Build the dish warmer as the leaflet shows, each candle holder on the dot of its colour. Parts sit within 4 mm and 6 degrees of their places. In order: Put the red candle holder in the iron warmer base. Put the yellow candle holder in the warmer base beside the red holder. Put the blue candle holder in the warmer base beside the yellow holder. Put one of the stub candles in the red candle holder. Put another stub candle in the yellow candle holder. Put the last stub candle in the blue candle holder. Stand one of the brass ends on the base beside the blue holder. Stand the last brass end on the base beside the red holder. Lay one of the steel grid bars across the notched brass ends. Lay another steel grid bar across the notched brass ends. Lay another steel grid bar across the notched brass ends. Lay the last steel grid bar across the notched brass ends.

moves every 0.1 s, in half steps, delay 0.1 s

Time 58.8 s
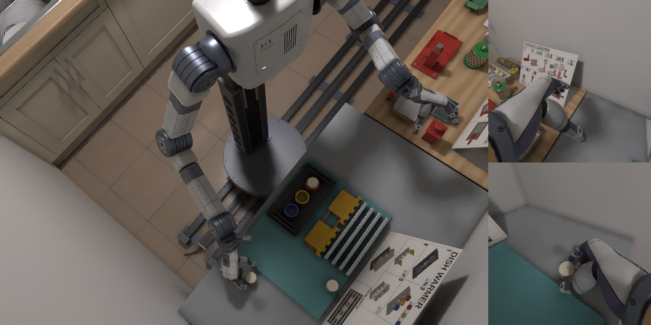C570 R473848269554580475460499408032t515514624i515579625m506543574r490540566l479539560e416796375 L621791375519578441402511483096t515512623i521394624m504394625r487393622l472396602e580793474

hold
Rt500505500i500495500
hold
Rt500505500i500495500
Rt500504500i500495500
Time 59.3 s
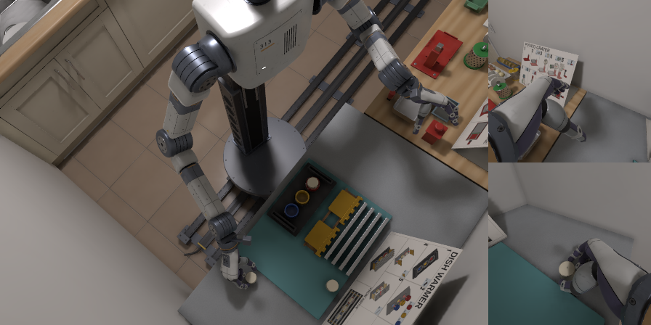C570 R473848269554580475460499408026t515518624i515574625m507543574r490540566l479539560e416796375 L621791375519578441402511483096t515512623i521394624m504394625r487393622l472396602e580793474

Rt500504500i500495500
Ri500495500
Rt500504500i500498500
Ri501496499
Rt501510498i502490498m500500497r500500498l500500498
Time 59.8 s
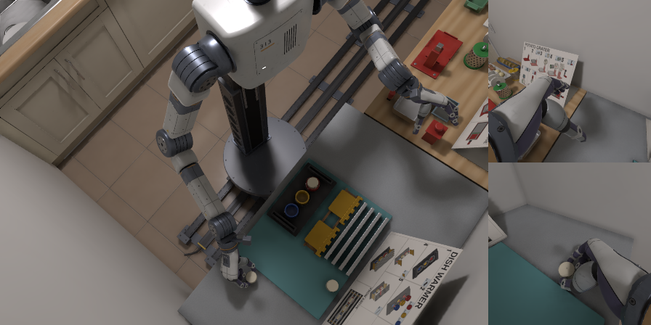C570 R473848269554580475460499408021t515521624i515571626m507543574r490540566l479539560e416796375 L621791375519578441402511483096t515512623i521394624m504394625r487393622l472396602e580793474

Rt501515496i502483496r500500497
R500488500t501516496m500500497l501500497
R500468500t501517496i502483496m500500497r500500497
R500442500m500500497r500500497l501500497e476486493
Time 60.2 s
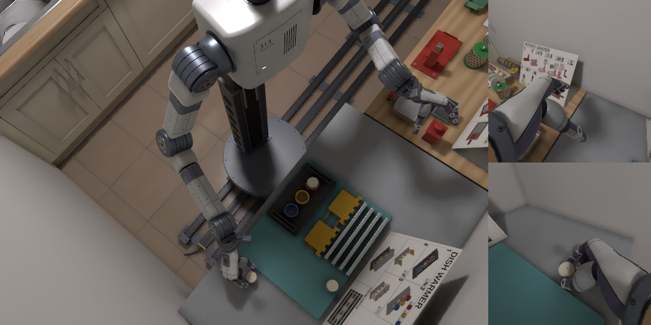C570 R473846269554580475460499408019t515522624i515569625m507543571r490540563l479539557e415796375 L621791375519579441402511483096t515512623i521394624m504394625r487393622l472396602e580793474

R502416501501500498500m500500497r500500497
R512410516504500500500m500500497r500500497l500500498
R531420539512498503500m500500497r500500497l500500498
R548444560517496503500e497498494
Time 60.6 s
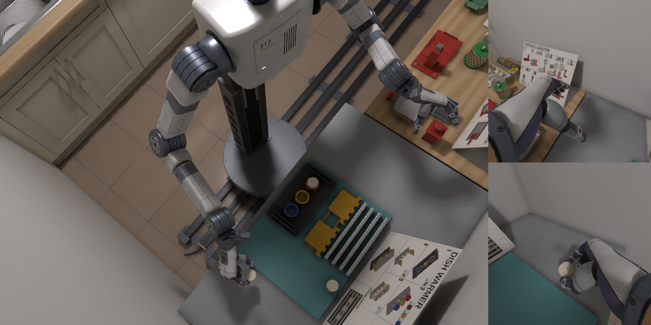C570 R475829272554581477460501408019t515522624i515569625m507543567r490540560l479539554e410793374 L621791375519578441402511483096t515512623i521394624m504394625r487393622l472396602e580793474

R560470576520494505500t502517496m500500497r500501498l500501498
R565490584520492505500
R568496586519490504500
R567498585513490505500m500501499r499501499l500501499e528514512
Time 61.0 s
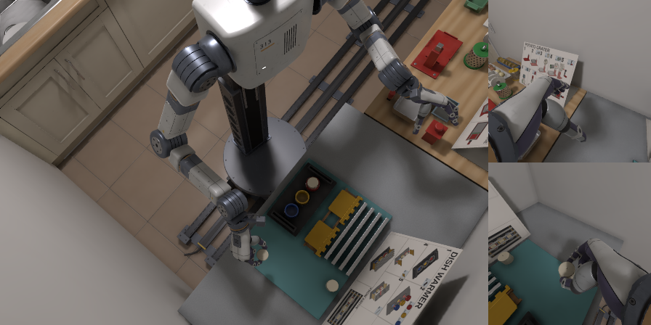C570 R486823287552585490463512408019t515522624i515569625m507543564r491540558l479540552e413795374 L621791375519578441402511483096t515512623i521394624m504394625r487393622l472396602e580793474

R567498587509488505500e526514515
R565500588503484506500e523512520
R564500590496480507500m500501499r500501499l500501499e520512525
R565502591492478507500e517510531
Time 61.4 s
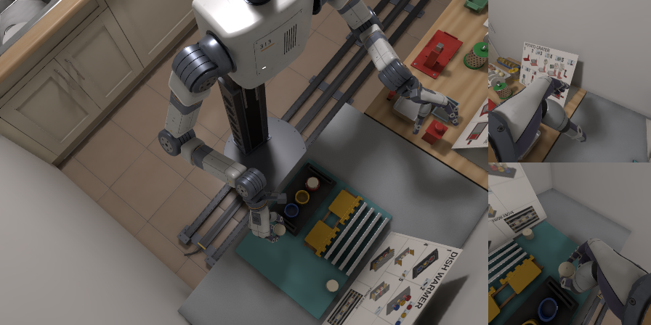C570 R502823309548588500473515405020t515522624i515569625m507544563r490541557l478541551e419798380 L621791375519578441402511483096t515512623i521394624m504394625r487393622l472396602e580793474

R564502593487476506500e518510533
R562508589485476505500e515508534
R560518588485476505500e515508534
R546532568488482505500e511504529
